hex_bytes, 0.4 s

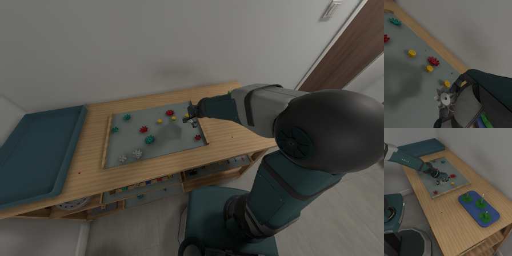R -2 546 461, -6 100 -1, -28 -1 96, 25, tips 17 19 106, 16 75 108, 6 45 64. Camera 615, 0 80 61, 100 0 0

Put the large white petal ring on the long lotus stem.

47F9D25B57E77EA9E1E56800800800800800800800800800
